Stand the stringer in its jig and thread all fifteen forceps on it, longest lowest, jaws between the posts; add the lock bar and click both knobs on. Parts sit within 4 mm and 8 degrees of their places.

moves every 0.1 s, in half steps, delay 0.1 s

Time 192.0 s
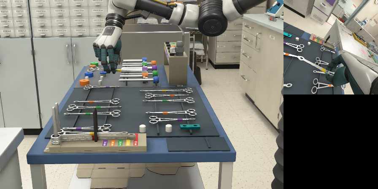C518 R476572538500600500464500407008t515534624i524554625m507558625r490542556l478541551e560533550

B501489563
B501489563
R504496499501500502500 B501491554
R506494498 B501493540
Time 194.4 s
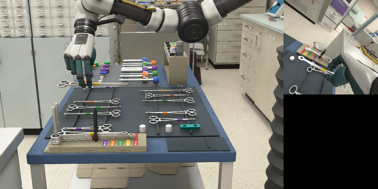C518 R462571496500600500487500401007t516534624i524555626m506558625r490542556l478541551e540534530

R504486384500496500500
R504492387500496500500
R505512410
R504536434
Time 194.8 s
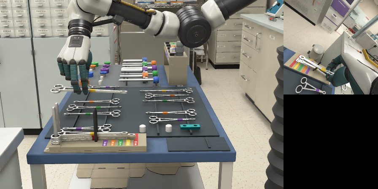C518 R462570475501600500489500401007t516534624i524555626m506558625r490542556l478541551e539535515

R504564465
R503582485
R503588497
R504582499
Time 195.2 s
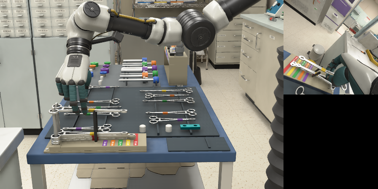C518 R462583468501600500489500401008t516534624i524555626m506558625r490542556l478541551e539536506

R504562499
R504542499
R503520500
R504508499
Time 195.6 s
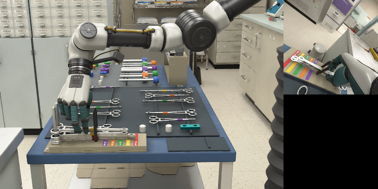C518 R462594468501600500490500401008t515534624i524555626m506558625r490542556l478541551e540536504

hold
hold
hold
Rt501511497i499494498m500496498
Rt500504499i500498499m500498499
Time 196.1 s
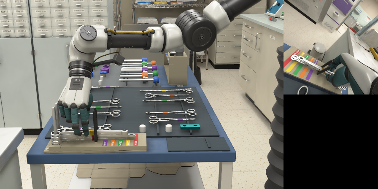C518 R462595468500600500489500401008t515534624i524555626m506558625r490542556l478541551e540536504

R504494499t500499500i500501500m500501500
Rt500497500i500503500m500503500
R504490499t500495500i500505500m500505500
R504482499t500493500i499512499m500508500r500500503l500499501
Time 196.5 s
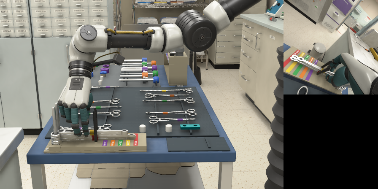C518 R462595468500600500489500401012t515531624i524557626m506561625r490542556l478541551e540536504

R503460500t500496500i499510499m500505500r500499504l500498505
R504438502t500499500r500500505l500499504
R505414506500504500500i500501500r500500504l500499503
R510404512500510500500r500500503l500500502
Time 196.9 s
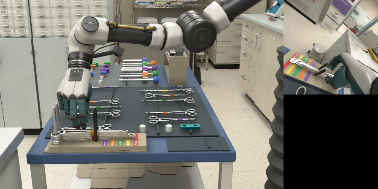C518 R462588468500600500489500401025t515527624i523567625m506567625r490542561l478540555e540537505

R520416527500526500500
R532440544500542500500r500500502l501500502
R543468560500560497500r500500502
R548484569499570498500l501500502
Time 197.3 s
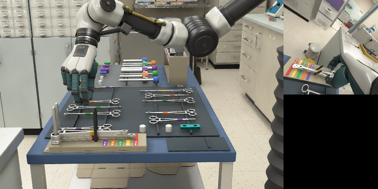C518 R466574474500600500471500404024t515527624i523566625m506567625r490542564l478540557e544542515

R552494574500576500500r500499501
R555496574500576500500r500499501
R554496573500576500500l500499501
R552496571499574498500r500499501
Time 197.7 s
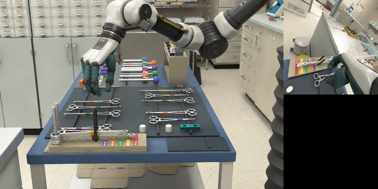C518 R475573488500600500430500428024t515527624i523566625m506567625r490541565l479540559e556549539

R551498570500574500500
R549500571500574500500
R549508571500574500500
R550516575499578498500
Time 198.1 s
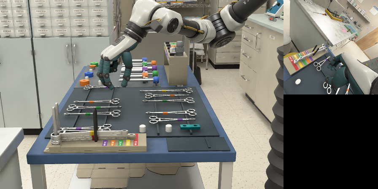C518 R484573502500600500405500468024t515527624i523566625m506567625r490540566l479539560e567544558

R556524578499582498500
R557530583502586499500
R559536586502590499500
R559538586502592499500
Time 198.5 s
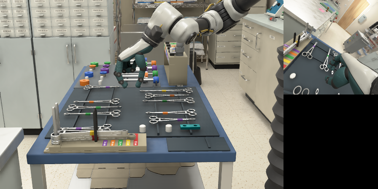C518 R494578517500600499402500519024t515527624i523566625m506567625r490540566l479539560e573535572

R559540589500592500500
R559540589502592499500
R559538589502592499500
R558538584502590499500
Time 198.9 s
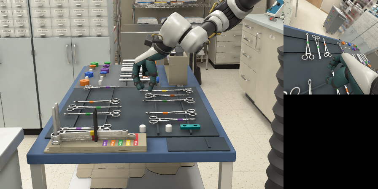C518 R505586533499600499429500570024t515527624i523566625m506567625r490540566l479539560e578533576

R550532575502576499500
R542528562502564499500
R528516542502544499500
R515508521500526497500
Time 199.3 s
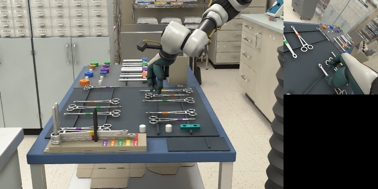C518 R514592547499600500468500595024t515527624i523566625m506567625r490540566l479539560e577526579

R506500508
hold
R500498497500500500500
hold
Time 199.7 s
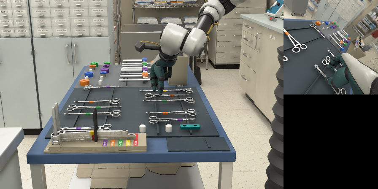C518 R515593549500600500475500597024t515527624i523566625m506567625r490540566l479539560e574520581

hold
B499498495
B496493481
B493487463
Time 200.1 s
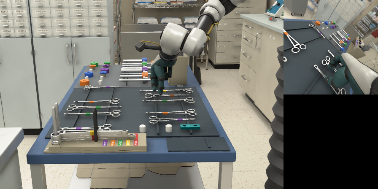C518 R515593550500600500475500597024t515527624i523566625m506567625r490540566l479539560e574520581

B490483450
B489482448
B491485459
B496492478
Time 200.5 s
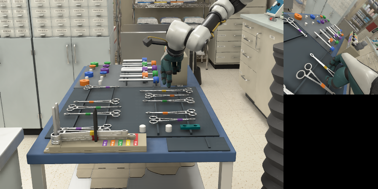C518 R526594574500600500489500599024t515527624i523566625m506567625r490540566l479539560e587520595

hold
hold
hold
hold
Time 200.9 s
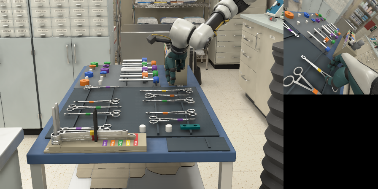C518 R528592577500600500491500600024t515527624i523566625m506567625r490540566l479539560e592520599

R501502504
hold
hold
hold
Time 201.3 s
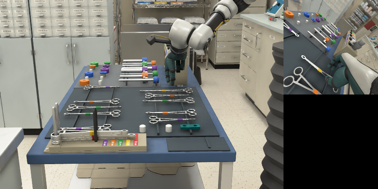C518 R528593577500600500491500600024t515527624i523566625m506567625r490540566l479539560e592520599

hold
hold
hold
hold
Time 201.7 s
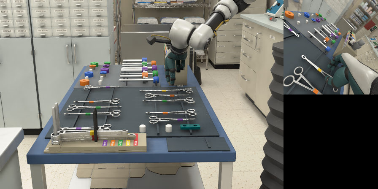C518 R528593577500600500491500600024t515527624i523566625m506567625r490540566l479539560e592520599

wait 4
R500500497
R502506499
R502518499
R502530499500502500500
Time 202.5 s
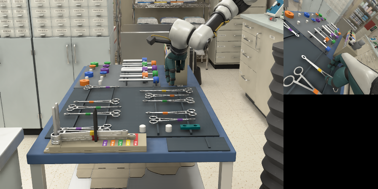C518 R528594577500600500491500600024t515527624i523566625m506567625r490540566l479539560e593522598

R500538497
R500536497
R500524497
R500512497
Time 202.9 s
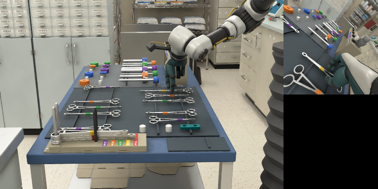C518 R528600577500600499492501600024t515527624i523566625m506567625r490540566l479539560e601539591

hold
hold
hold
hold
R500498497502502499500
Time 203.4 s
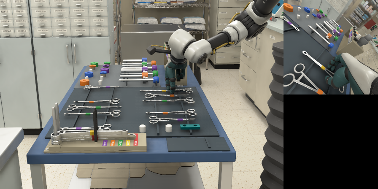C518 R528602577500600500492500600024t515527624i523566625m506567625r490540566l479539560e602542589

Rt500504500i500496500m500496500
hold
Rt500504500i500496500
Rt500504500i500496500m500496500
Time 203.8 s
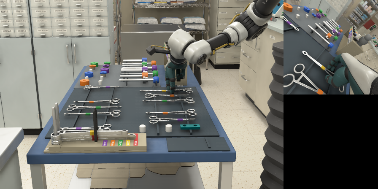C518 R528602577500600500492500600018t515530624i523563625m506563625r490540566l479539560e602543588

Ri500496500
Rt500503500i500496500m500496500
Rt500504500i500496500m500496500
Rt500499500i500501500m500496500
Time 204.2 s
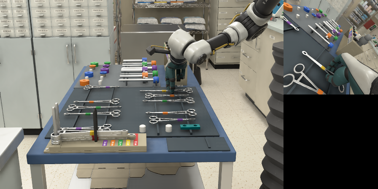C518 R529602577500600500492500600011t515533624i524559625m506560625r490540566l479539560e602543588

Rt500505498i500498499m500499499
Rt501511496i499496498m500497498r500500497l501501498
Rt501517494i499493497m499495497
Rt501515495r500500497l501500497
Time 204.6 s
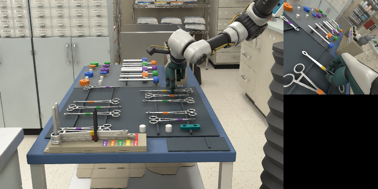C518 R529602577500600500492500600009t515534624i524558625m507559625r490540565l479539559e602543588

R500494497i499493498m499494497r500500497l500500497
R500490497500498500500t501513496r500500497
R499480498r500500497l500500498
R493466498498496501500r500500497l501501498
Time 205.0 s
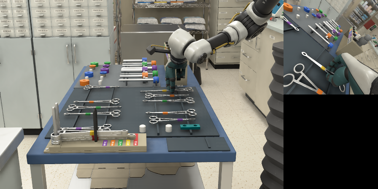C518 R529601577500600500492500600008t515535624i524558625m506559625r490540561l479539555e602543588

R479456497498488501500
R456450495500476500500r500501497l500501498
R428450493500462500500
R399454489500450500500
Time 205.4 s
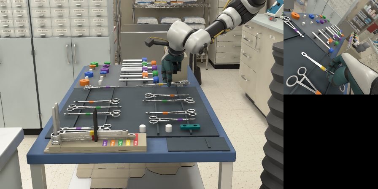C518 R524594577500600500482500598008t515535624i524558625m506559625r491541558l479540553e596530595

R382458484500438500500r499501499l500501499
R375462480500432500500
R376458474501426502500
R378458470501424502500r500501499l500501499
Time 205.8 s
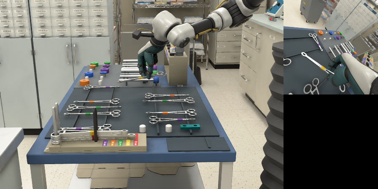C518 R502586575501600499446501584008t515535624i524558625m506559625r490541557l478541552e590532592

R385456463501420502500
R394456461500418503500
R408456460500416503500
R421458459500416503500
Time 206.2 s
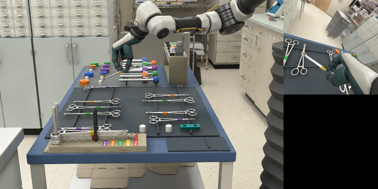C518 R482579569501600500412501547008t515535624i524558625m506559625r490542556l478542551e581538585

R438462461500418503500
R453470463498418501500
R469480466498418501500
R484488472498418501500
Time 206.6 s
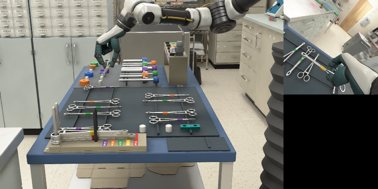C518 R470573562500600500400500496008t515535624i524558625m506559625r490542556l478542551e574536581

R498494479498420501500
R511494485498418501500
R525496492498420501500
R534496500501418502500
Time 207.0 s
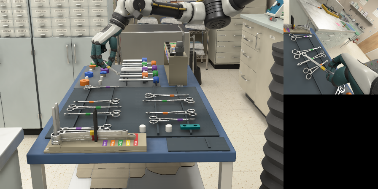C518 R470572559500600500415500447008t515535624i524558625m506559625r490542556l478542551e569532581

R539496506500422500500
R539496509500430500500
R532494510498448501500
R524496506500466500500
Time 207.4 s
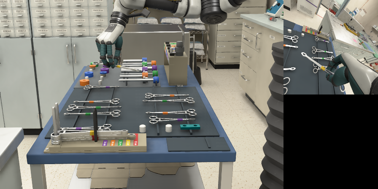C518 R476572560500600500449500414008t515535624i524558625m506559625r490542556l478542551e566527582

R514496504500484500500
hold
hold
hold
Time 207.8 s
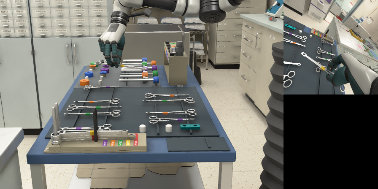C518 R478572561499600500458499409008t515535624i524558625m506559625r490542556l478542551e566526581

hold
hold
hold
R504498499
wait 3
R502496499t502513496i498492497r500501500 B500500501
B498497508
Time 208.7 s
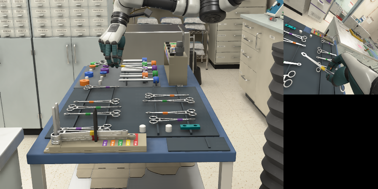C518 R478572561500600500458500409008t515535624i524558625m506559625r490542556l478542551e566526582

B494493521
B489488537
B485483551
B483479562
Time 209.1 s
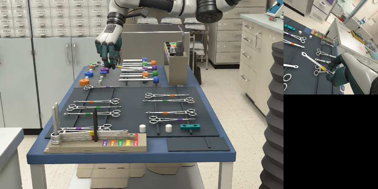C518 R475572555500600500463500407008t515535624i523558625m506559624r490543556l478542551e561526580

B481476571
B479474576
B479474577
B480475574
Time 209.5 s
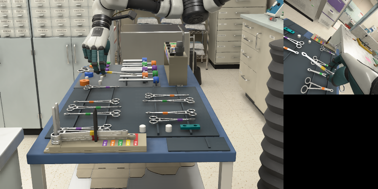C518 R468572538500600500479500402008t515535624i523558625m506559624r490543556l478542551e547526576

B482477569
B484480560
B487484546
B491489533
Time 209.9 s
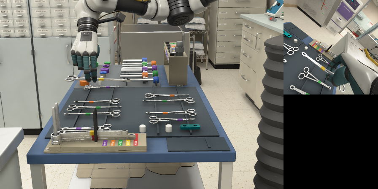C518 R463572513500600500501500400008t515535624i523558625m506559624r490543556l478542551e533526569

B496495516
hold
hold
hold
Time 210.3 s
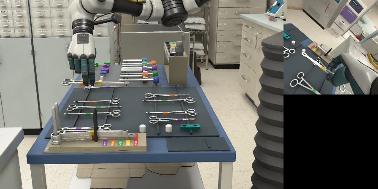C518 R462572506500600500508500400008t515535624i523558625m506559624r490543556l478542551e529526566

hold
hold
hold
hold
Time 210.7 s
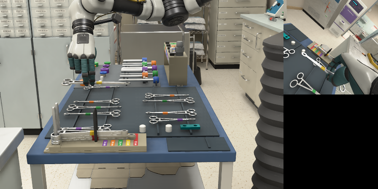C518 R462572506500600500507500400008t515535624i523558625m506559624r490543556l478542551e529526566

hold
hold
Rt501513496
R504496499
R503496495
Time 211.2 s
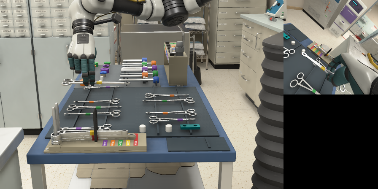C518 R462572506500600500507500400008t515535624i523558625m506559624r490543556l478542551e529526566

R504494483
R502492459500502500500
R501490433
R500486403500504500500
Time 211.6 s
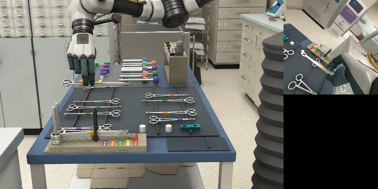C518 R462572503500600500507500400008t515535624i523557625m506559624r490543556l478542551e529528563

R499484388
R499484381500504500500
R500490385
R500508403501504502500
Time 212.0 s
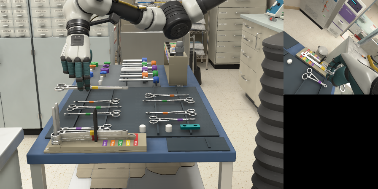C518 R462570484500600499505499400008t515535624i523557625m506559624r490543556l478542551e528534542

R502530428
R502560462
R503580482
R503586497
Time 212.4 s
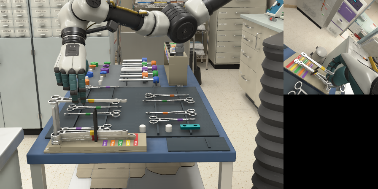C518 R461575469500600500503500400008t515535624i523557625m506559624r490543556l478542551e530534526

R503578500
R504560502
R504542502
R504520502
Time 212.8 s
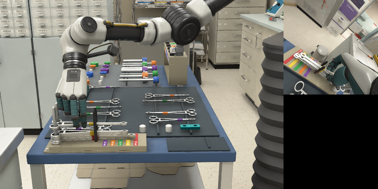C518 R461590468500600500503500400008t514535624i523557625m506559624r490543556l478542551e531535521

hold
hold
R506496500
hold
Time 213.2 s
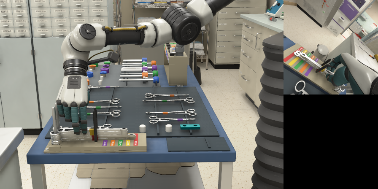C518 R461594468500600500503500400008t514535624i523557625m506559624r490543556l478542551e531534520

hold
R506496500
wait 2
R506496500t501509497i499495498m500496498
Rt500503499i500499499m500499499
Rt500499500i500501500m500501500
Rt500497500i500504500m500504500
R506492500t500495500i500506500m500506500
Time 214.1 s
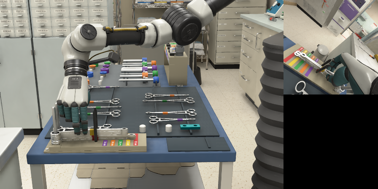C518 R461594468500600500503500400010t514533624i523558625m506560624r490543556l478542551e531535520

R506484500t501494500i500507500m500506500r500499502l500500503
R504466502t501496500i501505501m500504501r500498506l501498505
R503446503r500499504l501497506
R504422507r500497504l500498503
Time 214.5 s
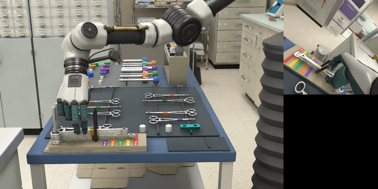C518 R461592468500600500503500400023t515527624i523565625m506566624r490542558l478542553e532535521

R503412516r500498503l500500502
R501426541r500498503l500500502
R501456567500498500500i500501500r500500502
R500492597r500500502
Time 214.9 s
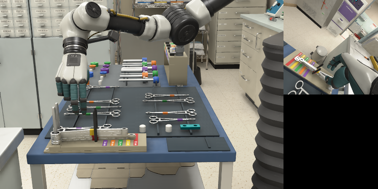C518 R461580470499600500503500400024t515527624i524566625m506567625r490539563l478540557e530536528

R499518613r500501501l501500501
R498532625499498498500r500501501
R498532625499496498500r500501501
R499534626l500499501
